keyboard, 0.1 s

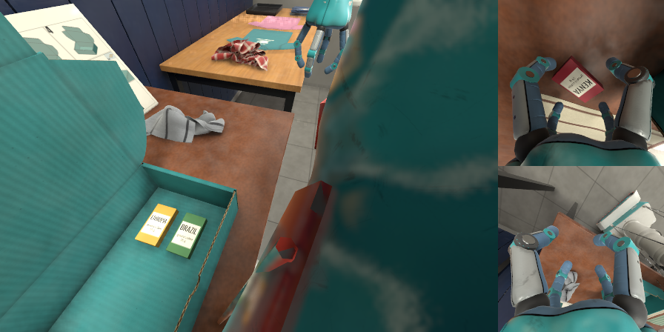R 157 165 435, -1 100 0, -51 0 -86, 78, tips 0 -49 123, 33 0 123, 0 43 123, -30 0 123. L -420 319 -44, 1 100 -1, 61 0 79, 93, tips 0 54 123, 53 0 123, 0 -53 123, -53 0 123. Base. Head -58 52. Camera 349, 0 79 61, 100 0 0

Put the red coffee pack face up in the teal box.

R> x1 B 0 0 0.1
